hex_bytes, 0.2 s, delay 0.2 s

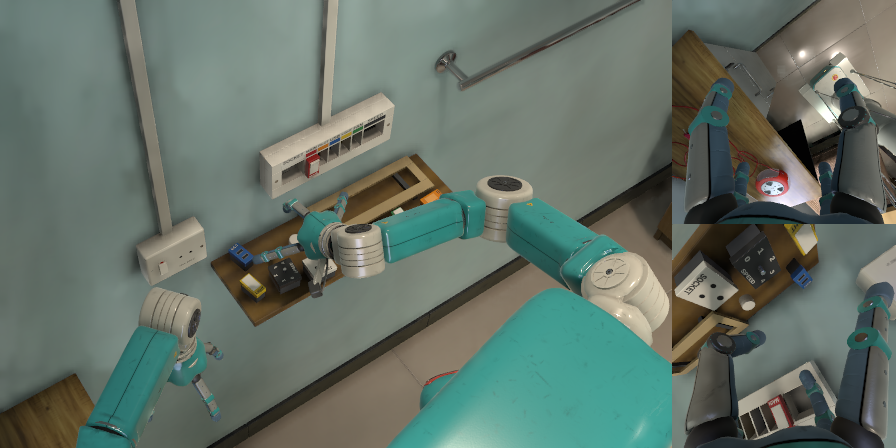R 0 1288 912, -45 62 64, -47 -77 42, 57, tips 0 -35 123, 95 0 110, 0 35 123, -96 0 109. L -172 1321 627, 0 100 0, 68 0 73, 126, tips 0 73 123, 73 0 123, 0 -73 123, -73 0 123. Base. Camera 1431, 4 81 58, 100 -5 0

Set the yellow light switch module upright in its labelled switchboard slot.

98A7AA903ACF89A7768DD800800800800800800800800800800800800800800800800800800000800800800800800800800800800800800800800800800
